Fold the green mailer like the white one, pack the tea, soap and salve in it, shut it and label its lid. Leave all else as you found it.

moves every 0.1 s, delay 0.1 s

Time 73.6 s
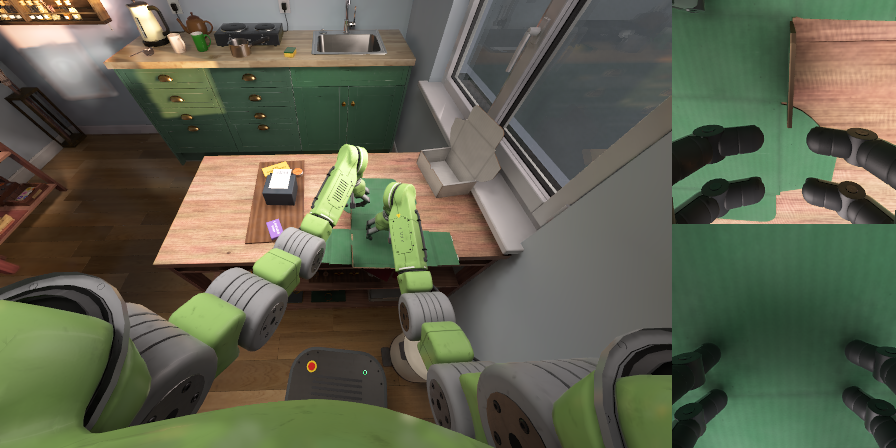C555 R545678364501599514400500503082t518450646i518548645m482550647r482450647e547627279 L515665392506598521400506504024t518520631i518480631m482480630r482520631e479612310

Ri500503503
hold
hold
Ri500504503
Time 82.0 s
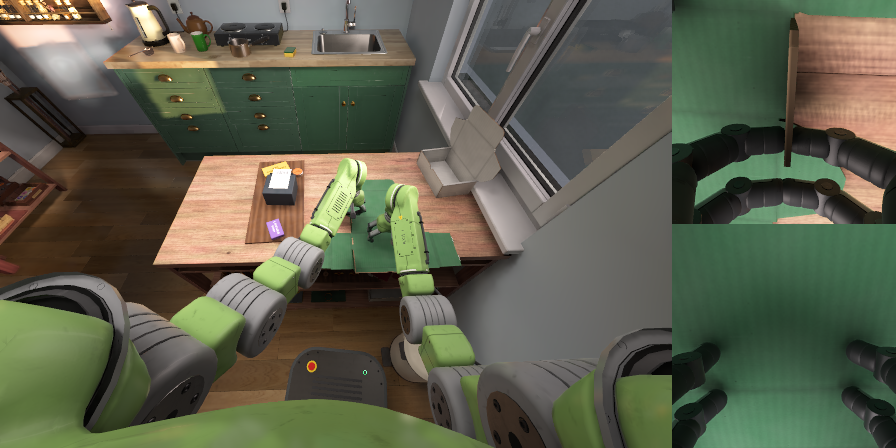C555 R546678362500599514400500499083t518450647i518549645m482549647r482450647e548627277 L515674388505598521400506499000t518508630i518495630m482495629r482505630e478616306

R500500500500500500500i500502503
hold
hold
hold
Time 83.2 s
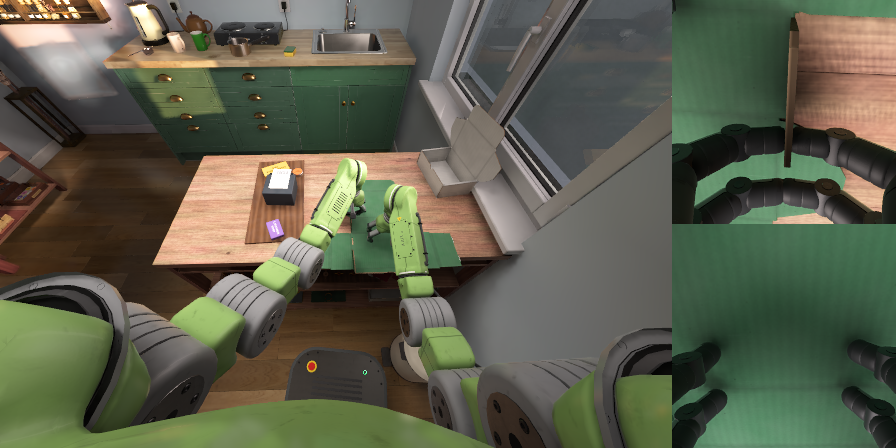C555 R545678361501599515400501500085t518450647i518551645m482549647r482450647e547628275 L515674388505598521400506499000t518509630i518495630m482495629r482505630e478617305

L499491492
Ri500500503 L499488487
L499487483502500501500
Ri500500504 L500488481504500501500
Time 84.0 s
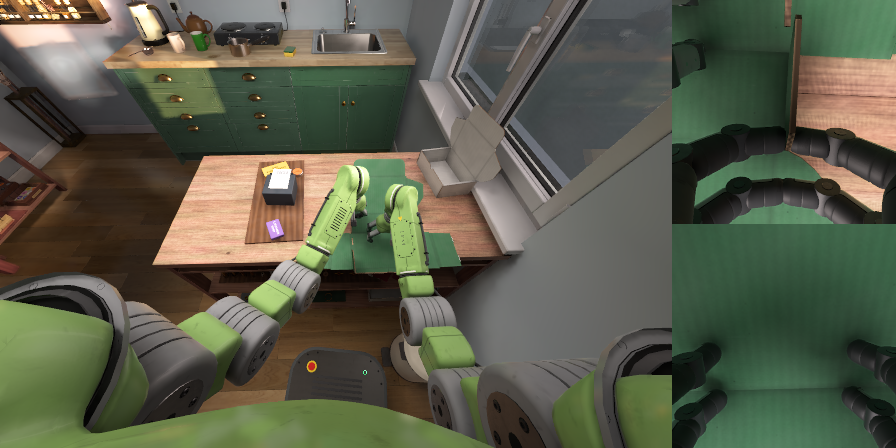C555 R545678361500599515400500500084t518450647i518550646m482549647r482450647e548628276 L514665377505594533400506499000t518509631i518495630m482495629r482505630e474628290

L500501475510499501500
L500503475510499501500
L500506476510499500500
L499508478510499500500
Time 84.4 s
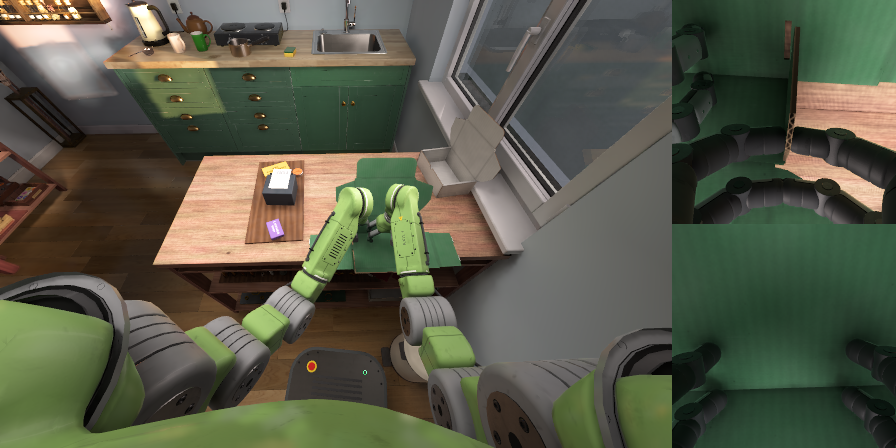C555 R545678361499599515400499500084t518450647i518550647m482549647r482450647e548628276 L514664368504588548400505499000t518509631i518495630m482495629r482505630e470635276

Rm500501500 L499509483508500500500
L499507488505500500500
Ri500499502 L499505493
Ri500498502m500502500
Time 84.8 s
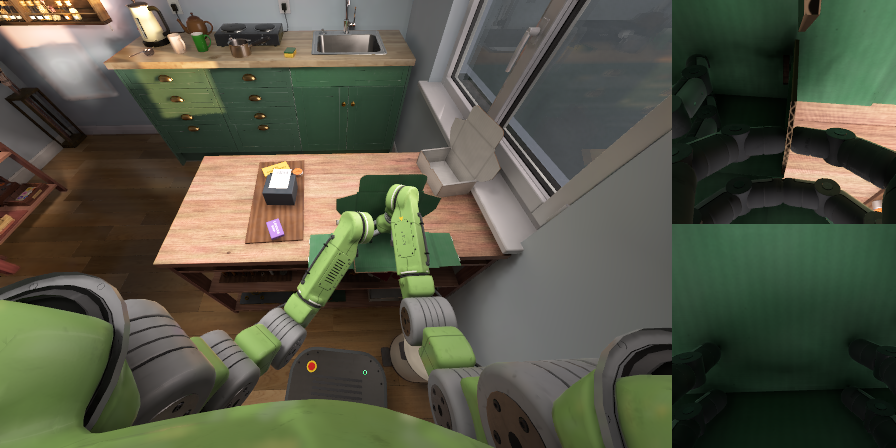C555 R545678361499599514400499500086t518450647i518552647m482549647r482450647e548628277 L514666363504582557400506499000t518509631i518495630m482495629r482505630e466639270

Ri500497502
Ri500496502
Rt500500499 Lt500488492i500516489m500516490r500484489
R501513496i500495501m500502500 L499504499t500485489i500521484m500521485r500479484
R501509496i500495502r500501500 L499505499t500484488i500522483m500521484
R500500495i500494501m500502500 L499506500
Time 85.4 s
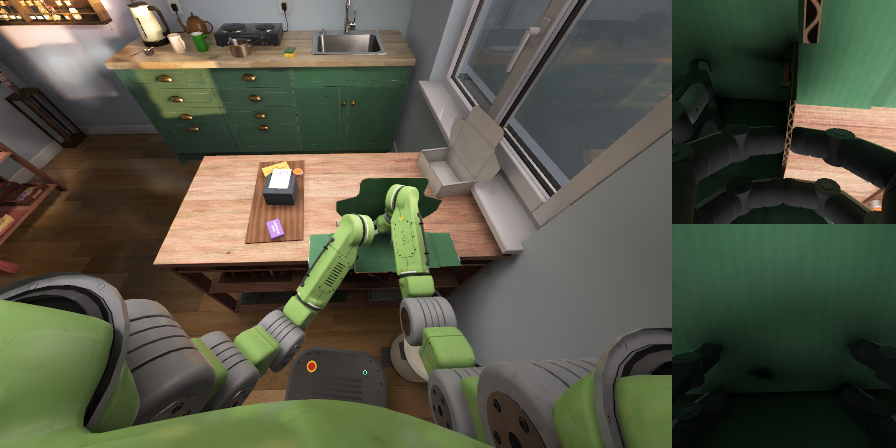C555 R545678361500599514400500500087t518450646i518553647m482550646r482450647e548628276 L515666362505582557400506499000t518508631i518494630m482495629r482505630e466639269

R500489494t500501500i500496501m500499500r500501499 L498507500t501485489
R500476495501499497500t500505501i500493500m500495500r500505500 L498507500500500501500
R500465494500500500500t500506500i500491494m500493500r500506499
R503465488498501505500t500510493i500490492m500489492r500511491
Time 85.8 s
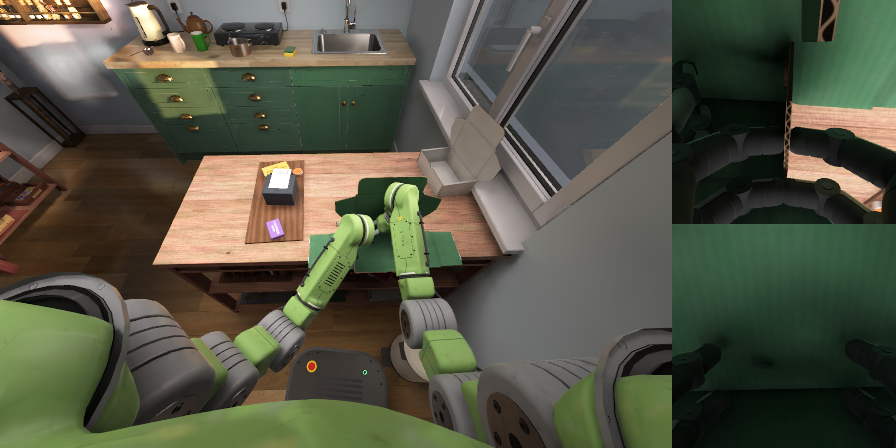C555 R545671358502599514400502499077t518453646i518546647m482548646r482453646e547626274 L515666362504582557400505500000t519508630i518494629m482495629r482505630e466639269

R506465484497501509500t500508492i500490486m500488487r500512486
R510468479496501513500t500506492i500496494m500490486r500510487
R512471476496501515500t500504494i500496493m500496493r500503493
R513475475495501516500i500497495m500498496r500501497
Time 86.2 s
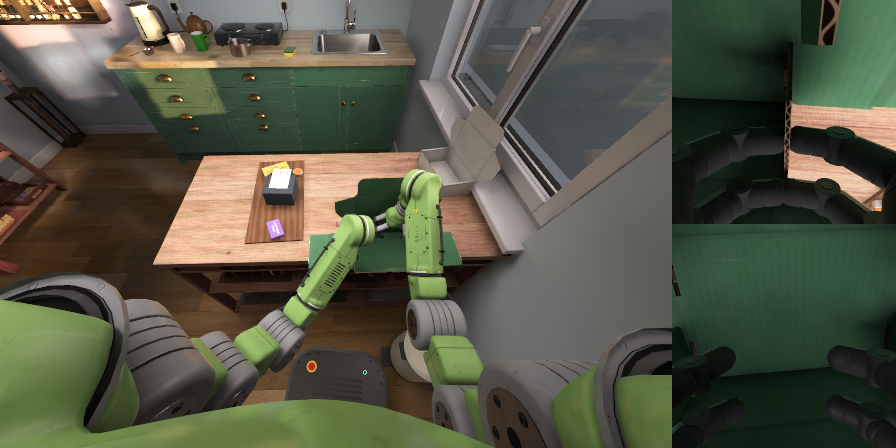C555 R548657351488599511401487501056t518463638i518535635m482533633r482468633e552621271 L515666362504582557400505500000t519508630i518494629m482495629r482505630e466639269

R514480475495501515500e513482488 Le499502499
R519491478496501512500t500501498e511485487 Le499503499
R522502481497501508500t500502497
R520509487t500503499i500498499m500498499r500502499
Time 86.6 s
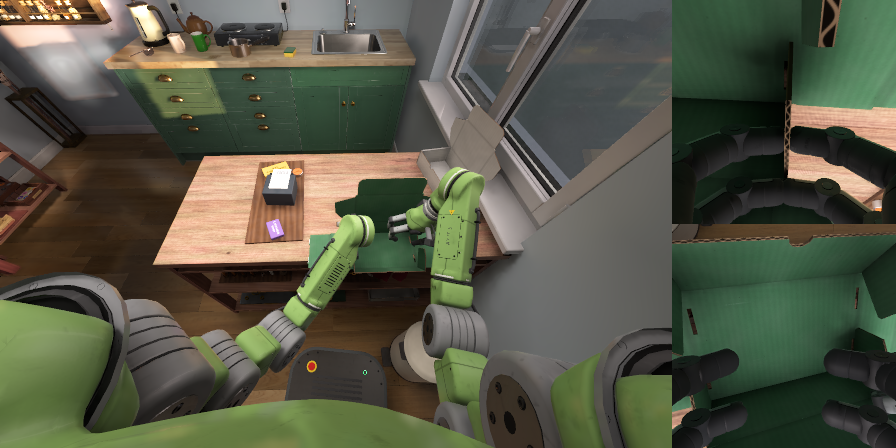C555 R555651341469595506405469504050t518466634i518532631m482532631r482468631e556617266 L515667362504582557400505500000t519508630i518494629m482495629r482505630e466639269

R516510492t500502501i500495498m500494498r500506498
R509507496t500500499i500501500m500501500r500499500
Rt500500498m500502501r500498501
Rt500500497r500497501
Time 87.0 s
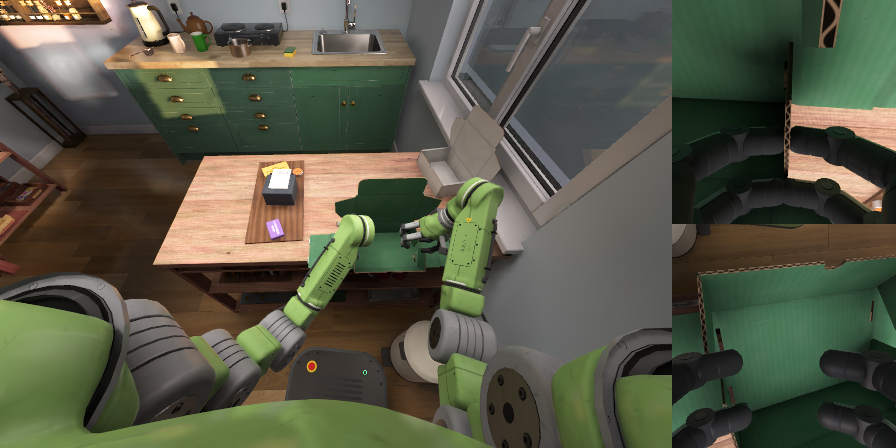C555 R560654338467594506406467504046t518468633i518530630m482530630r482470630e557617265 L515667362504582557400505500000t519508630i518494629m482495629r482505630e466639269

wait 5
R499500500
hold
hold
R499503499501498500500
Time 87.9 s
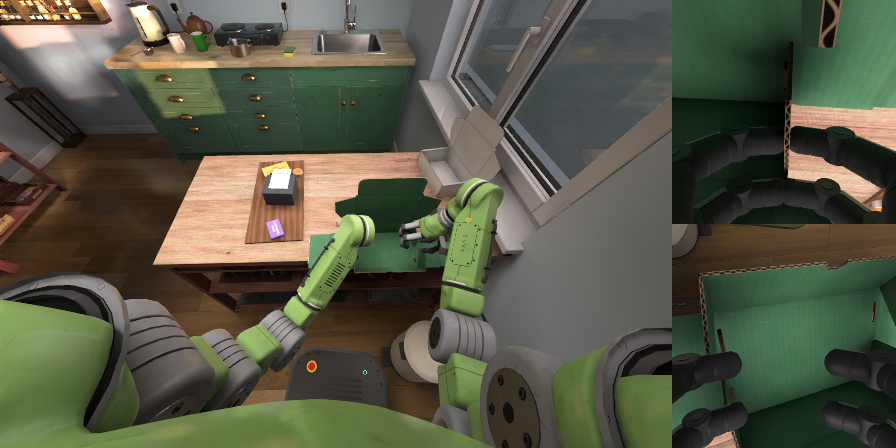C555 R560654338467594505406467504048t518468630i518532630m482531631r482468631e557617265 L515667362504582557400505500000t519508630i518494629m482495629r482505630e466639269

R499507499502495500500
R500511500502493500500
R500512503503493499500
R500511509502495499500
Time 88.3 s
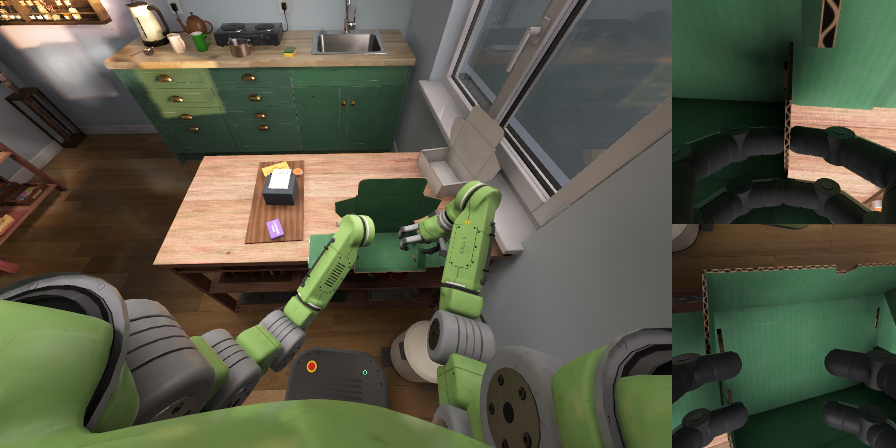C555 R561658338467594505406467496048t518468630i518532630m482531631r482468631e557620265 L515667362504582557400505500000t519508630i518494629m482495629r482505630e466639269

R499508513
R499507516
R498508516t500500501
R499510514
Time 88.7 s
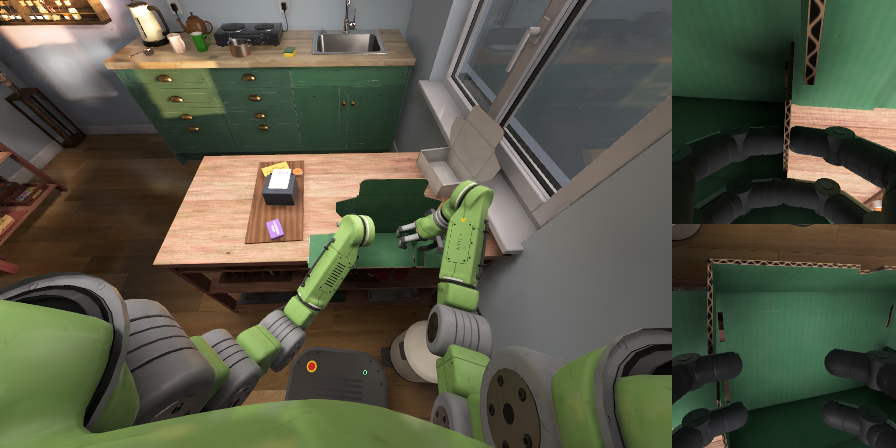C555 R561661344467594505406468493048t518468630i518532630m482531631r482468631e558620270 L515667362504582557400505500000t519508630i518494630m482495629r482505630e466639269

R499511511
R499512507t500499501
R499512503 Lt500488492i500517489m500517489r500483488
R499512500t500497502 Lt500496498i500507497m500506497r500494497
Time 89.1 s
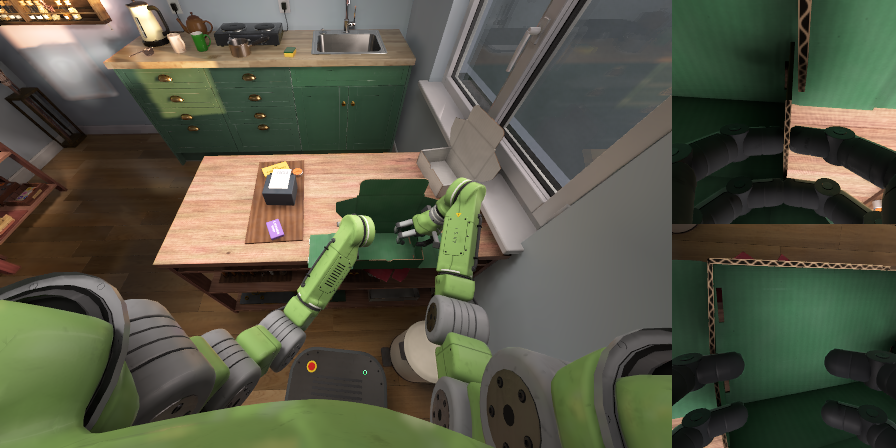C555 R561665349468595505405468492046t518470629i518532630m482531631r482468631e559621274 L515667362504582557400505500000t519508630i518494630m482495629r482505630e466639269

R498511498 L497506499t500501500i500501500m500500501r500500501
R498511498t501496503 L497505499t500502500i500499500m500499500r500501500
Rt501495504r500497502 Lt500502500i500498500m500499499r500501499
Rr500496502 L499502500t500502500i500497500m500498499r500502499
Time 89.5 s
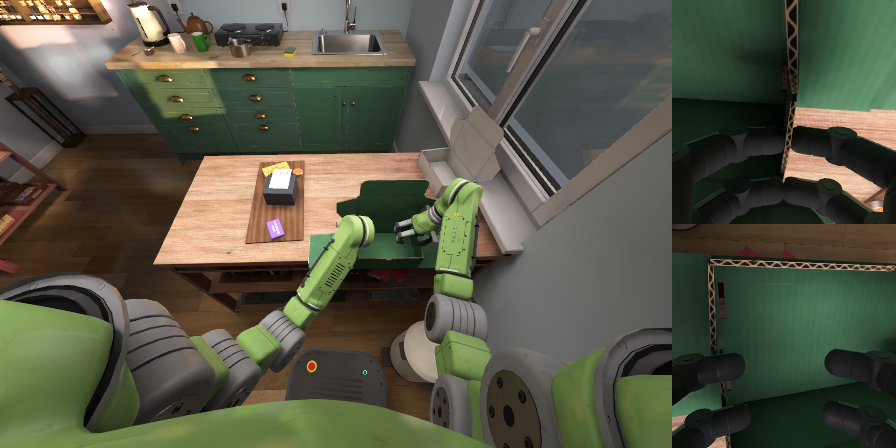C555 R561665350470595506405470493046t519470629i518532630m482532631r482471629e559621274 L514667362504582557400505500001t519510630i518493630m482493631r482507631e466640269

Rt500495504r500495503 L499499500t500502500
Rt500494504r500494503 L500495500t500507500i500491500m500491500r500509500
L500493500t500512501i500486500m500486500r500514500
Rt500494504r500493503 L500493500t500510501i500488501m500487501r500513500
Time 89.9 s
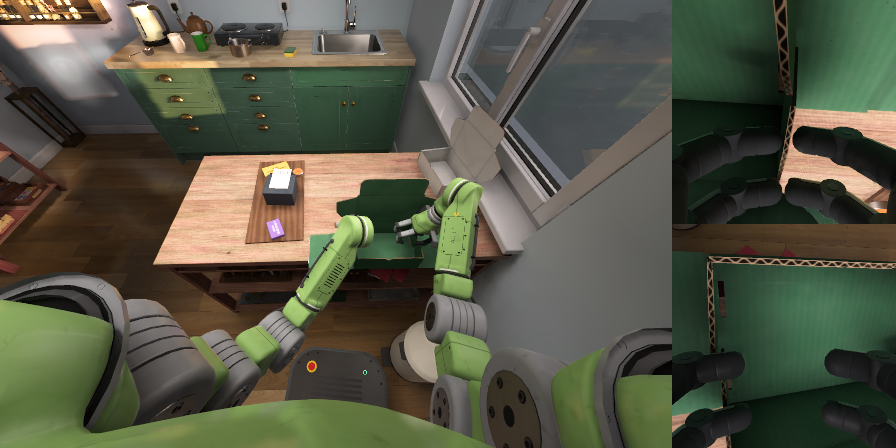C555 R561665350470595506405471493046t519470629i518532630m482532631r482470629e559621274 L514666362504582557400505499012t519515630i518487630m482488630r482512630e466639269

Rr500493504 L500493500t500499500i500499501m500498501r500502500
Rt500493505 L500490500t500500499i500498501m500497501r500503501
Rr500493504 L499486500499500499500t500506500i500493500m500493500r500507500
Rt500494504 L496484496496501497500t500513501i500487500m500487500r500512500
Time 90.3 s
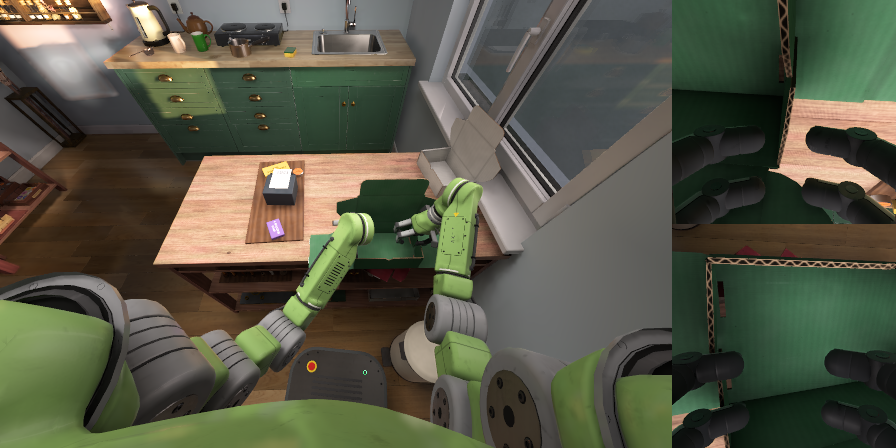C555 R561665350470595506405471493047t519469630i518532630m482532631r482469630e559621274 L514662361504582557400505500024t519520630i518480631m482480631r482520631e467639270

L492483492493502496500m500490500r500510500
L487488489489502494500
Rt499494503 L483493486486503492500
L481496484485504491500
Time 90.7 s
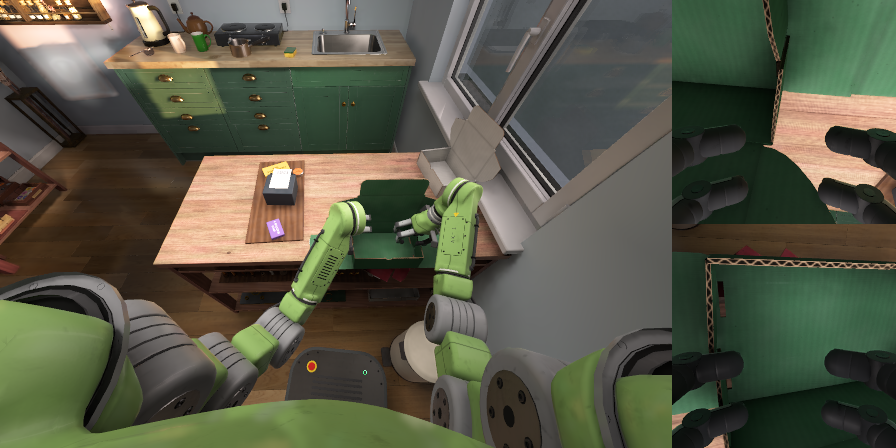C555 R561665350470595507405471493048t518468631i518532630m482532631r482468631e559621274 L508656356514589544401515501048t519533632i518468631m482469631r482531631e464638272

Rt500495502 L481497484485504491500t500499499
L482497484485503491500
Rt500497502 L482497484485503491500
Rr500493504 L481498484485504491500
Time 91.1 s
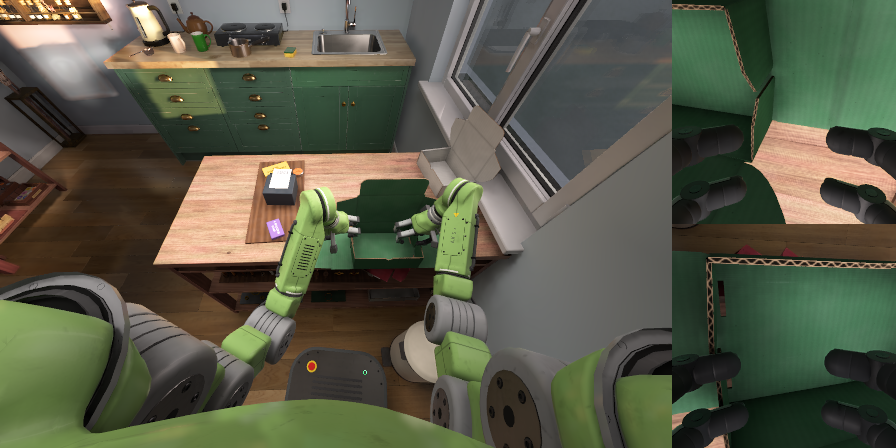C555 R561665350470595507405471493049t518467631i518532630m482532631r482469630e559622274 L501655349528593524404529502048t519532631i518468631m482468631r482532631e460636273

L481499483485504491500
Rt501498502 L480502483486503492500
Rt501499502 L479508483489503493500
Rr500492504 L477517483493502495500
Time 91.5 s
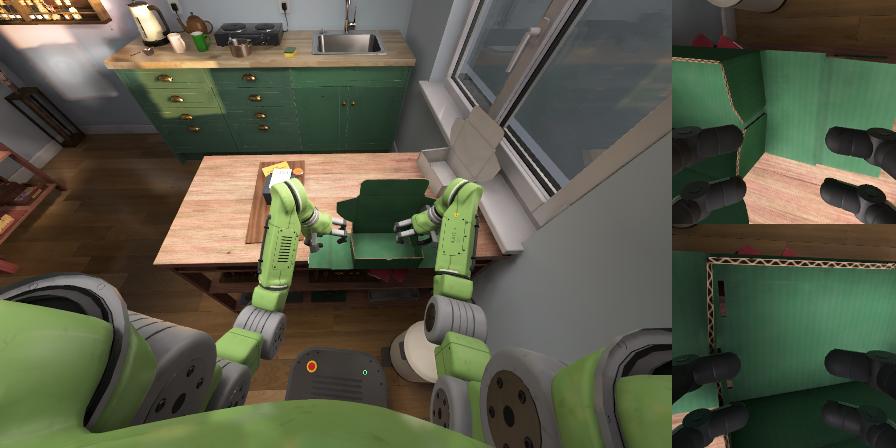C555 R562665350470595507405471493049t518467631i518532630m482532631r482469630e559622274 L492655341541591505409541500048t519532631i518468631m482468631r482532631e455635272

L475525481496501498500
Rt500499502 L474530481
Rr500491504 L476530483499500500500
L482524487
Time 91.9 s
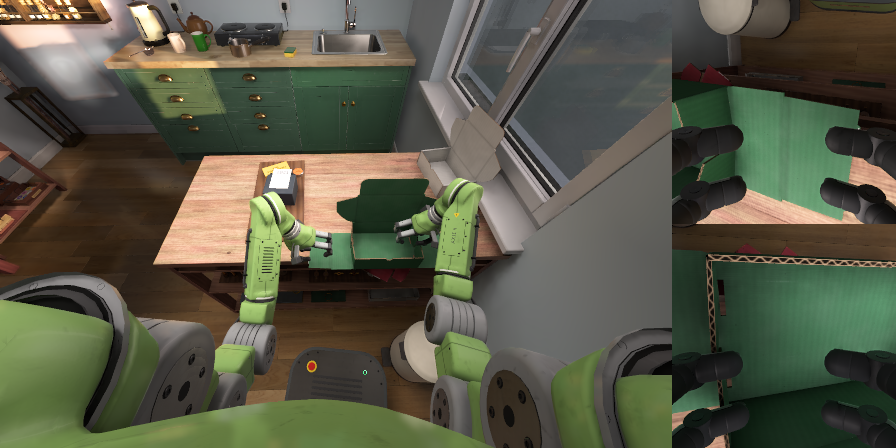C555 R562665350470595507405471492047t518469631i518532630m482532631r482469630e559622274 L483665334543590501410543500048t519532631i518468631m482468631r482532631e452639261

L488515492
Rr500491504 L494508496
hold
hold
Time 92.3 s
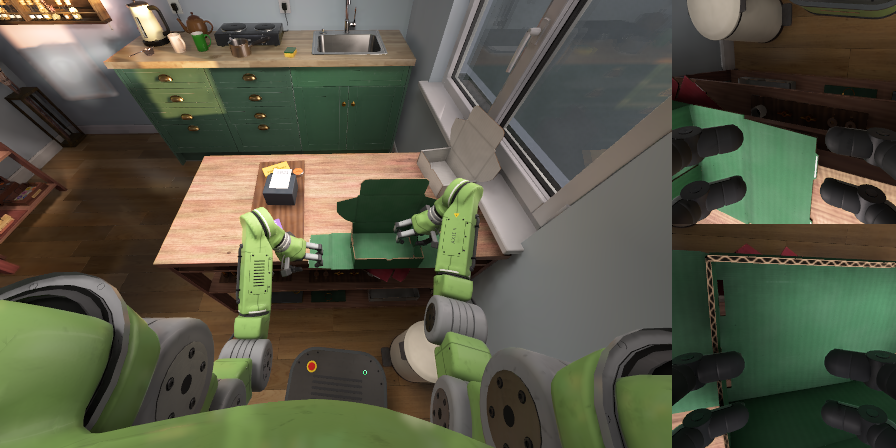C555 R562665350470595507405471492047t518469631i518532630m482532631r482469630e559622274 L478671330543590501410543499048t519532631i518468631m482468631r482532631e451640258

Rr500490504
hold
hold
L502500501
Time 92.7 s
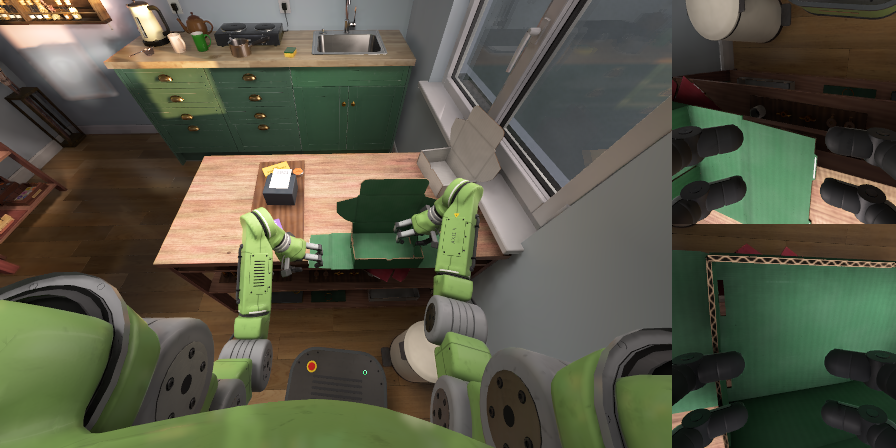C555 R561665350470595507405471492046t518470631i518532630m482532631r482468630e559622274 L478671330543590501410543499048t519532631i518468631m482468631r482532631e451640258

Rt501497502 L502501502
hold
hold
R499512496 L501500501
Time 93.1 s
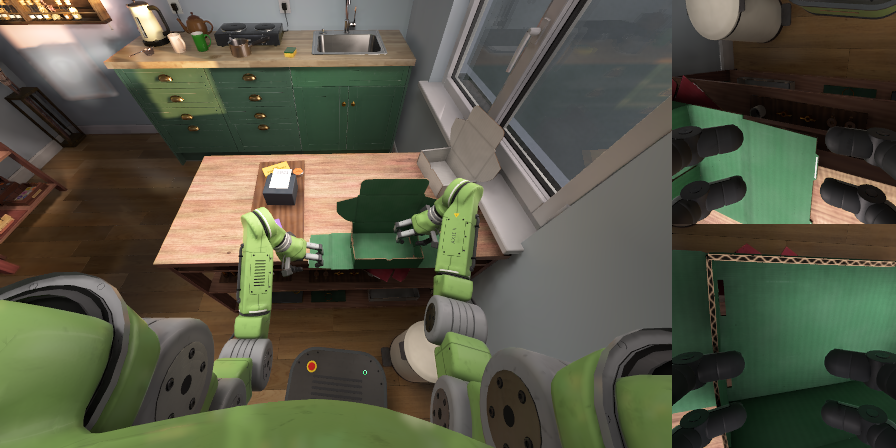C555 R562665350470595507405471492047t519469631i518532630m482532631r482467630e559622274 L478671331543590501410543499048t519532631i518468631m482468631r482532631e451640258

Rr500492505
L501502501
L502506500
Rt500496502 L502513500
Rr500493504 L503522500
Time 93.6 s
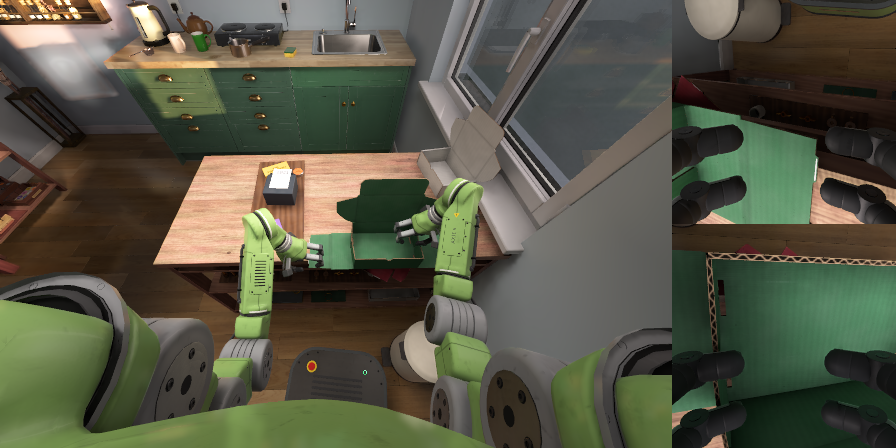C555 R562665350470595507405471492047t519469631i518532630m482532631r482467631e559622274 L479674331543590501410543499048t519532631i518468631m482468631r482532631e451641258

L505527501
L508526501
Rr500493504 L512518501
Rt500498502 L517507500
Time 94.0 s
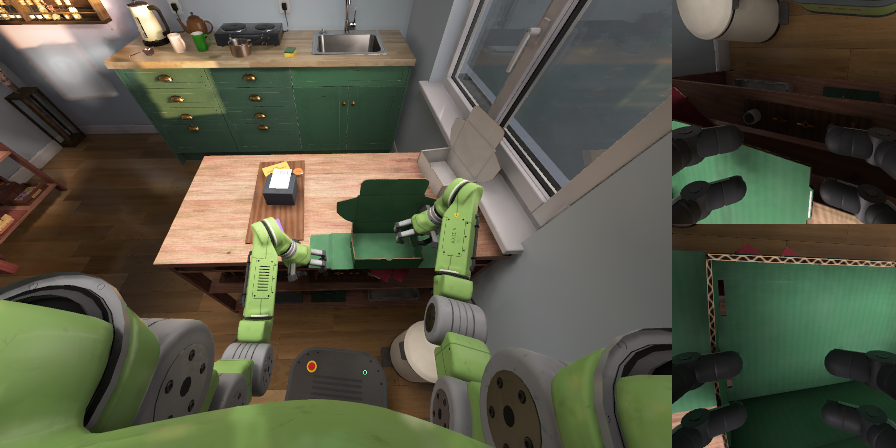C555 R562665350470595507405471492048t519468631i518532630m482532631r482468631e559622274 L482684331543590500410543499048t519532631i518468631m482468631r482532631e451642256

Rr500493504 L518496500
L514486500500501500500
L509478499
Rr500493504 L507473499501502500500
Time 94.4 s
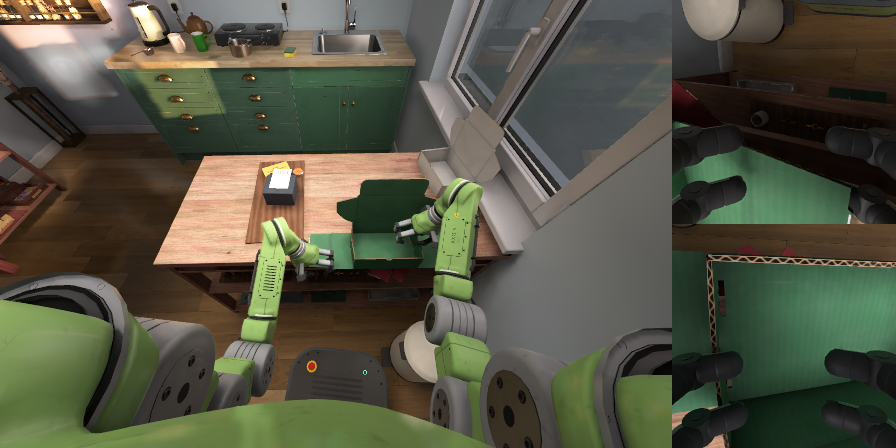C555 R561665350470595507405471492047t518469631i518532630m482532631r482468631e559622274 L488677331543590501410543500048t519532631i518468631m482468631r482533631e452642257

Rr500493503 L508471498502505501500
Rt500498502 L510472498504508501500
L512473499505511502500t500503504i500497504m500497504r500502504
L514476499507514503500r500502505
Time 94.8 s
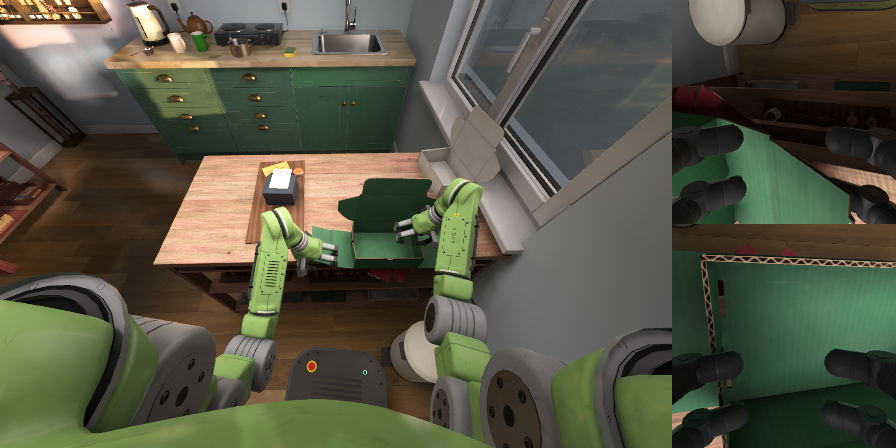C555 R562665350470595507405471492047t518469631i518532630m482532631r482468631e559622274 L492665330541591501410540515051t519533633i518466633m482466633r482536633e453640260

L516478500509515503500
Re501504499 L516481500510515503500r500498502e504491502
L517483500511515504500t500503503i500497504m500496504r500500505
L516485500512515504500t500504505i500496506m500496506r500501507
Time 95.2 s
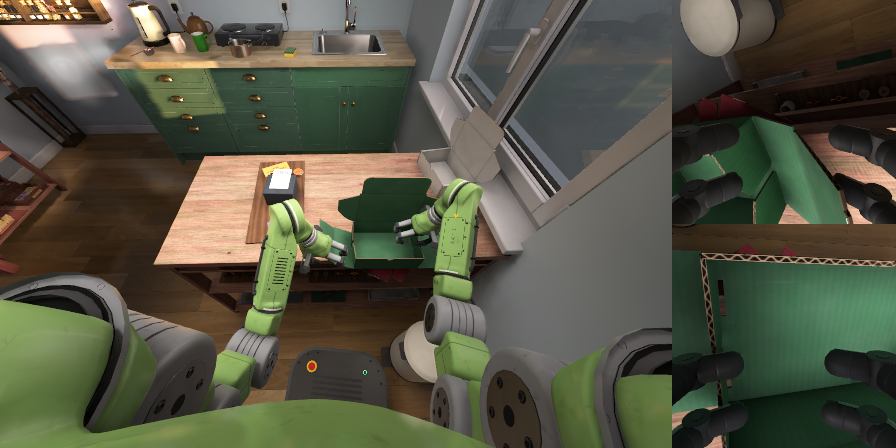C555 R562666350470595507405471492047t518469631i518532630m482532631r482468631e559623274 L497659330537593506413532537055t519535636i518464636m482464636r482539637e455637261

L516487500512515504500m500497504
L516488501512515505500i500499502
L517490501512514506500t500502503i500498503m500498503r500500504
L516493501511514506500r500501503
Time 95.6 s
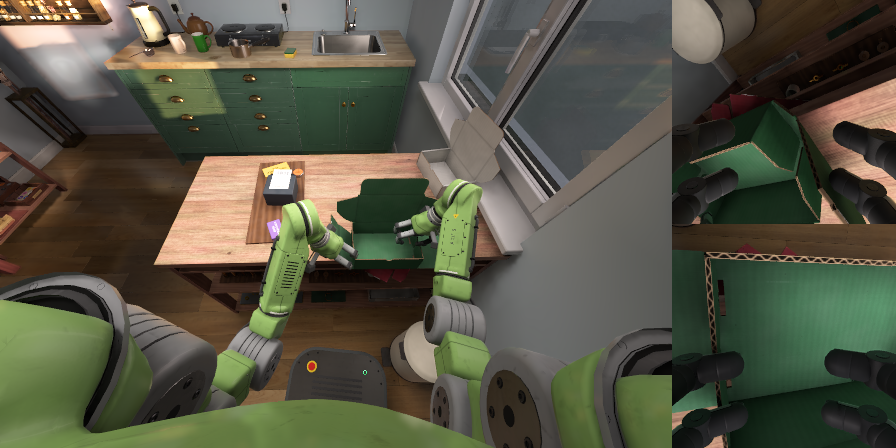C555 R561666350470595507405471492047t518469631i518532630m482532631r482468631e559623274 L503654330532593516421517559063t519539640i518460641m482460640r482540644e456636261

L515495500510515506500i500499502
L516496501510515507500t500501501
Rr500492504 L516498501510515507500r500500499
L516499502509515507500
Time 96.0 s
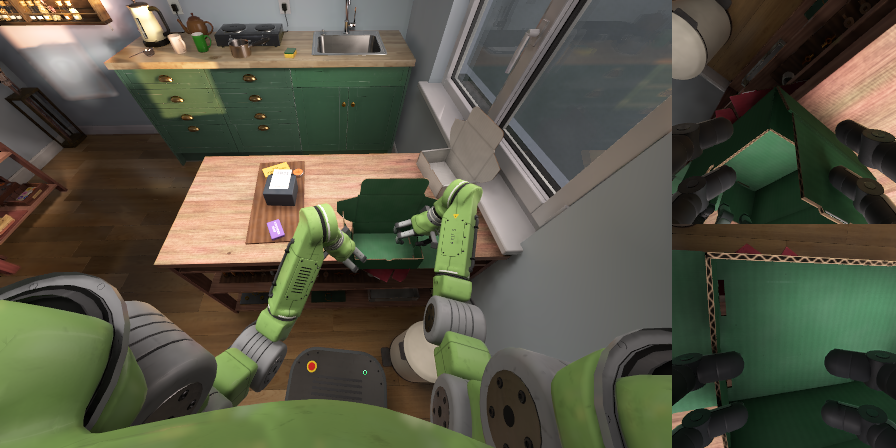C555 R561666350470595507405471492047t518469631i518532630m482532631r482468631e559623274 L510652330527593524438498578066t519541643i518459643m482459643r482540645e458635261

L516500502508516507500
L514500503507516508500r500501499
Rt501498502 L510501503506516508500r500501498
L506501503505516508500
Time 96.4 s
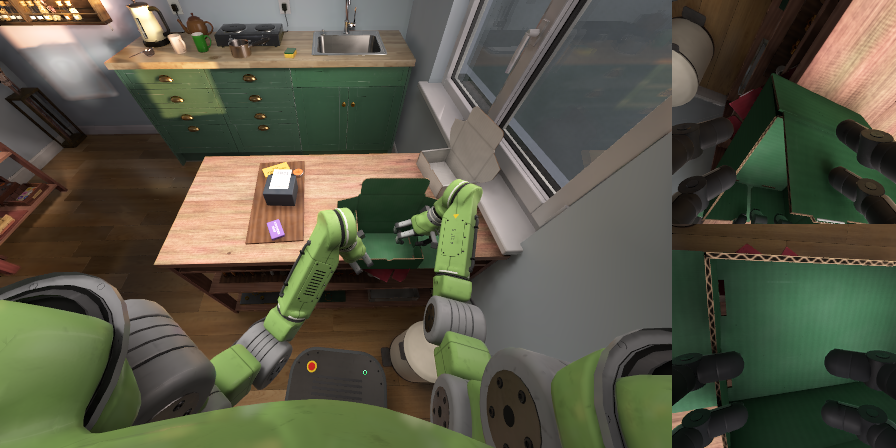C555 R561666350470595507405471492047t518469631i518532630m482532631r482468631e559623274 L515652331523594527456485589066t519541643i518459643m482459643r482541644e461634263

L503502502504517508500r500501499
L501502502503517508500r500501499
L501502502503517509500
L501501503502517509500
